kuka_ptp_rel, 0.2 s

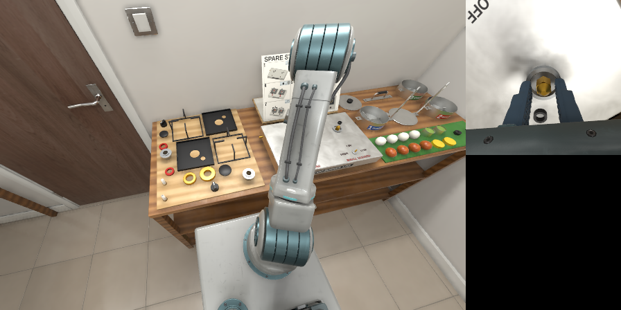R joints 22 36 -14 105 13 40 172, 487 -273 95, 1 0 -100, 58 82 0, 26. Torso joints 547. Base. Head -14 54. Camera -6 133 729, 57 -14 -81, -24 -97 0

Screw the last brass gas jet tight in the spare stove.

PTP_REL {A1 0.17, A2 -0.03, A3 0.17, A4 -0.26, A5 -0.56, A6 0.70, A7 -7.45}
